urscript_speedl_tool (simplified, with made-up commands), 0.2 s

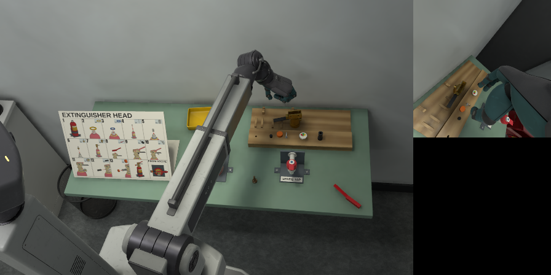R 64 1321 1012, -11 99 2, 99 11 -8, 48, tips 15 16 122, 24 79 123, 6 78 123, -9 31 78, -18 32 70. Base. Camera 1557, -13 83 54, 99 15 0

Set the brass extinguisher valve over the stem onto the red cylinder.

speedl(in_tool([0.054, 0.096, 0.114, -0.54, 0.76, 1.26]), a=5)
rq_move(124)
set_thumb([0.000, 0.000, 0.000])
set_index([0.000, 0.000, 0.000])
set_middle([0.000, 0.000, 0.000])
set_ring([0.000, 0.000, 0.000])
set_little([0.000, 0.000, 0.000])
set_base([0.000, 0.000, 0.00])
